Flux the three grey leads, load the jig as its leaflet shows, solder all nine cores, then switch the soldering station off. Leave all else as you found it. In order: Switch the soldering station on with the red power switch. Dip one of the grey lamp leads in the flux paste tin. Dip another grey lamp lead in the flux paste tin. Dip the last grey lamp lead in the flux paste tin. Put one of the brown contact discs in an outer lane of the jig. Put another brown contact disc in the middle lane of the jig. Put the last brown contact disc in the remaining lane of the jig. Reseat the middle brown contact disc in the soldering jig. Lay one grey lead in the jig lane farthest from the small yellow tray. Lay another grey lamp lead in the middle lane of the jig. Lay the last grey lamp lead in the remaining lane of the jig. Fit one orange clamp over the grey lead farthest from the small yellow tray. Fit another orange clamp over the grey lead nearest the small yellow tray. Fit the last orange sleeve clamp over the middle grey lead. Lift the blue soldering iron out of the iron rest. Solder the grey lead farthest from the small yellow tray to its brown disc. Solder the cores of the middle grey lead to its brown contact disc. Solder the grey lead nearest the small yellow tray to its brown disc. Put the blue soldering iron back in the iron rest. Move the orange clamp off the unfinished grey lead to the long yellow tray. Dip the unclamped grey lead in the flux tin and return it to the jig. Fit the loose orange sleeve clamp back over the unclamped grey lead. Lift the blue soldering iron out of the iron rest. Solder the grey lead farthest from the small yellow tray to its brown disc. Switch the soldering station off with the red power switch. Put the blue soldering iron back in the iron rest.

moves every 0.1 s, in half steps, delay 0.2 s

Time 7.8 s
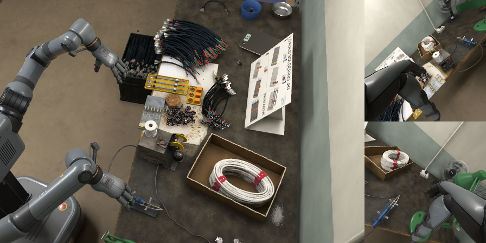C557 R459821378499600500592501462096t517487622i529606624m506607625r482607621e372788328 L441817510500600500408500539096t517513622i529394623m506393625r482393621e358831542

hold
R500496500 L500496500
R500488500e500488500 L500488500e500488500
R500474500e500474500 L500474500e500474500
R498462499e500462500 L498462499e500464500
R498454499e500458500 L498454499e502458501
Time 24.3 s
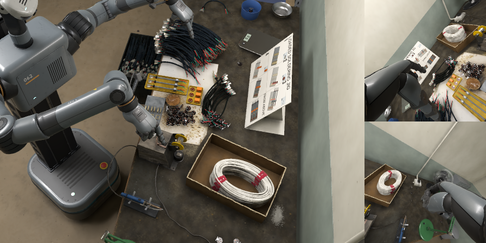C557 R486778415499600500576501435000t535577594i529606623m506540564r487537560e387746394 L518809567503599510411498546070t517513622i529395623m506456575r487460567e425815595

L496648486493460502500e446582429
L490638465492464500500e450574424
R499500498 L485620452494468500500e452564423
L483600440494474498500e458550425
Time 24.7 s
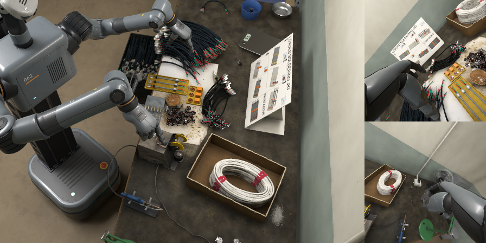C557 R486778415499600500576501435000t535577594i529606623m506540564r487537560e387746394 L518841568499600507402498520070t517513622i529395623m506456575r487460567e414833581

L484578437494480498500e463538430
L485558439494486498500e471528439
R499500502 L488540450497490497500e477520453
L492526466499494498500e485512468
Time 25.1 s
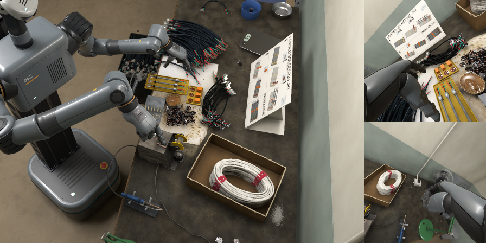C557 R485778414499600500576501435000t535577594i529606623m506540564r487537560e387746394 L514860556499600501400499502070t517513622i529395623m506456575r487460567e406842566

L495512482
hold
hold
hold
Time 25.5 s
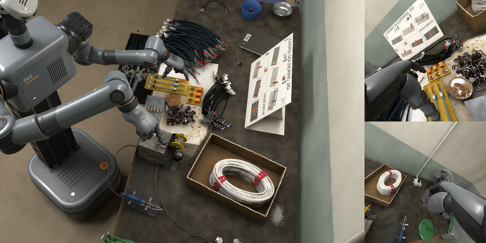C557 R485778415499600500576501435000t535577594i529606623m506540564r487537560e387746394 L513865549500600500400500498070t517513622i529395623m506456575r487460567e403843562

R500500500
R501506502502500501500
R502516507506500500500
R504530516513502498500
R504544522521504498500
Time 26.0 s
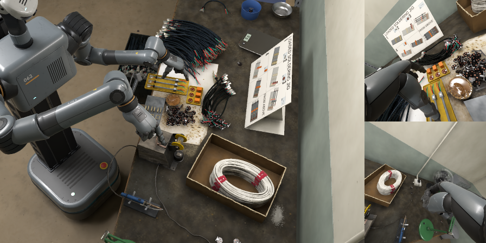C557 R486779415499600501576501435000t535577594i529606623m506540564r487537560e387747394 L512865549500600500400500498070t517513622i529395623m506456575r487460567e403843562

R503556530527504500500 L500500500
R501566538534506500500
R500572548540508500500
R497580558546512501500
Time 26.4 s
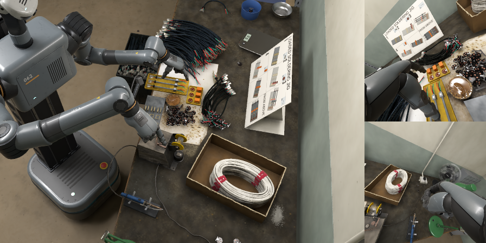C557 R486787420500599515575510434000t535577594i529606623m506540564r487537560e388752392 L513865550500600500400500498070t517513622i529395623m506456575r487460567e403843562

R493582565552516501500 L500500500
R487580571560520504500
R483578576565524507500e483580487
R479572582570528511500e483586493
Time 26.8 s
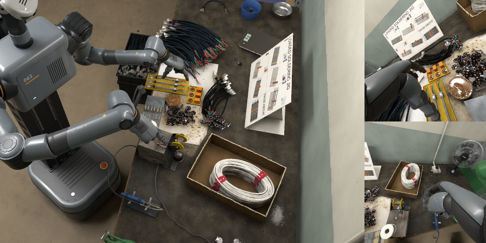C557 R486806435504586551568535435000t535577594i529606623m506540564r487537560e387770388 L513865550500600500400500498070t517513622i529395623m506456575r487460567e403843562

R475562582574532516500e473594494 L501500498
R471552581580536520500e470602501 L500500500
R470542577584540526500e461602505
R471530568587544531500
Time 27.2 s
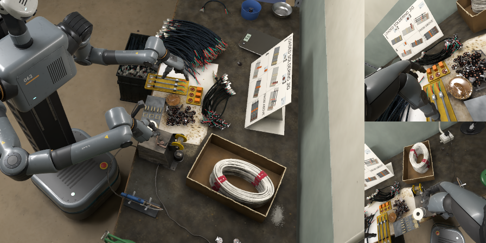C557 R481819454513550586549572451000t535577594i529606623m506540564r487537560e382790387 L513865549500600500400500498070t517513622i529395623m506456575r487460567e404844562

R474520559591546538500
R475512547593548543500
R476510530594550548500
R478508516595548552500
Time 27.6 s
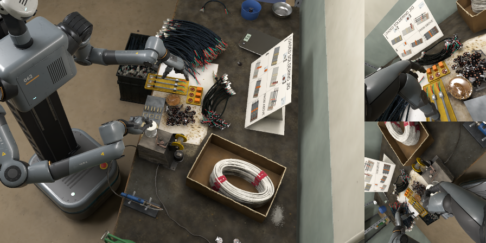C557 R477822469539495592518598498000t535577594i529606623m506540564r487537560e371811391 L513865549500600500400500498070t517513622i529395623m506456575r487460567e404844562

R479512502598548555500
R481516488600546558500
R480522477599544559500e413574565
R476530470596542561500e411564571
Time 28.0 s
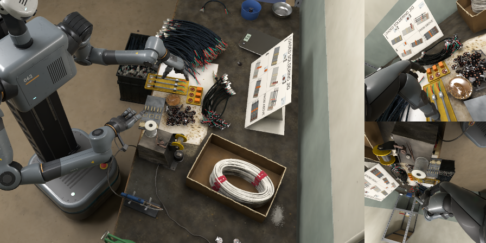C557 R474823470577464553493577563000t535577594i529606623m506540564r487537560e355830401 L513865549500600500400500498070t517513622i529395623m506456575r487460567e404844562

R472538462597540559500
R469546459596540556500
R464554460594538554500
R461558465591536551500
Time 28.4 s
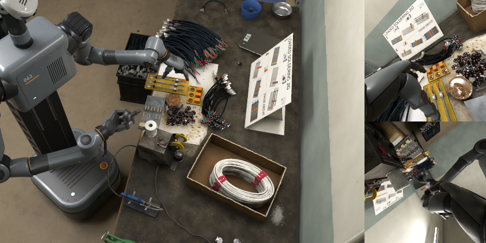C557 R469831461599483503499512599000t535577594i529606623m506540564r487537560e336841416 L513865550500600500400500498070t517513622i529395623m506456575r487460567e403843562

R456560468588536548500
R452560471583534544500
R451560477578532540500
R450558480572530537500
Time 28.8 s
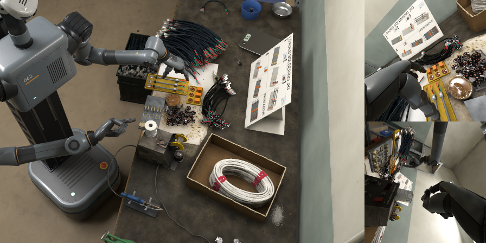C557 R462843453596522481527458587000t535577594i529606623m506540564r487537560e324844428 L513865550500600500400500498070t517513622i529395623m506456575r487460567e403843562

R450554487565528532500
R453548490558526528500
R458542493551524524500
R461536497544522522500e470488545
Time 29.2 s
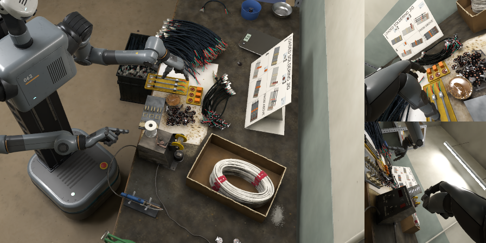C557 R449858449578560485560431540000t535577594i529606623m506540564r487537560e309842445 L513865550500600500400500498070t517513622i529395623m506456575r487460567e403843562

R465530498537518517500e473488534
R471524499529516513500e479488527
R479518500522512511500e485492521
R487512500513506506500
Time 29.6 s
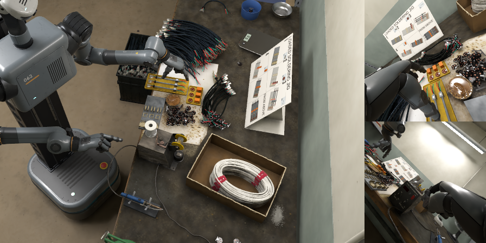C557 R440866449567574496574433508000t535577594i529606623m506540564r487537560e303839453 L513865550500600500400500498070t517513622i529395623m506456575r487460567e403844562

R496504501506502502500
hold
R500500500
hold
